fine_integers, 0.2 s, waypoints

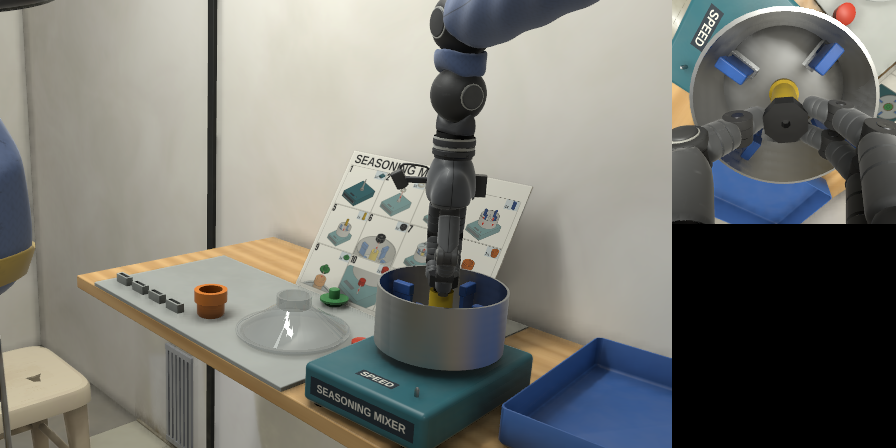R 675 -427 186, 2 0 -100, 94 35 2, 33, tips 0 -28 176, 15 27 178, -15 26 178. Base. Camera -327 -744 523, 87 43 -25, 46 -89 5
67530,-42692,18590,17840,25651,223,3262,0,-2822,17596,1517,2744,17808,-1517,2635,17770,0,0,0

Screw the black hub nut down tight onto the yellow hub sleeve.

67508,-42661,18613,18144,25442,216,3336,0,-2977,17597,1517,2901,17810,-1517,2793,17772,1,4,-4
